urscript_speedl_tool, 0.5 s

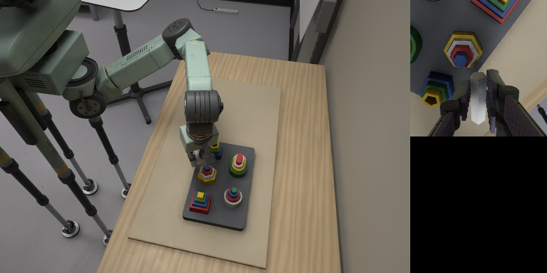R -22 690 470, -6 99 16, -93 0 -36, 18. Base. Camera 820, 0 79 62, 100 0 0

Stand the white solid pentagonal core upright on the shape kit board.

speedl(in_tool([-0.079, -0.112, 0.015, -0.05, 0.42, -0.86]), a=5)
rq_move(233)
set_base([0.000, 0.000, 0.000])
